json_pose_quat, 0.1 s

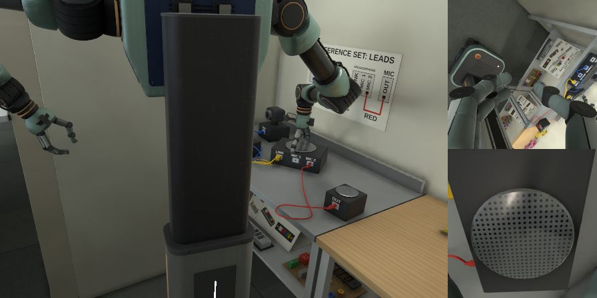R 401 -544 73, 0 0 -100, 69 -72 0, 126, tips 0 -102 126, 12 102 129, -12 102 129. L 374 346 178, 13 -57 -81, 59 -62 52, 30, tips 0 24 146, 12 -23 147, -12 -23 147. Base. Camera -751 186 608, 87 -30 -39, -31 -95 3
{"right": {"position": [0.401, -0.544, 0.073], "rotation": [0.001, 0.927, 0.375, -0.001], "gripper": 0.126, "thumb": [0.000, -0.102, 0.126], "index": [0.012, 0.102, 0.129], "middle": [-0.012, 0.102, 0.129]}, "left": {"position": [0.374, 0.346, 0.178], "rotation": [0.303, 0.899, 0.315, -0.035], "gripper": 0.030, "thumb": [0.000, 0.024, 0.146], "index": [0.012, -0.023, 0.147], "middle": [-0.012, -0.023, 0.147]}, "base": [0.000, 0.000, 0.000]}

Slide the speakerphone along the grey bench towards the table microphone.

{"right": {"position": [0.402, -0.544, 0.063], "rotation": [0.002, 0.927, 0.375, 0.000], "index": [0.012, 0.102, 0.128], "middle": [-0.012, 0.102, 0.128]}, "left": {"rotation": [0.303, 0.899, 0.314, -0.035]}}
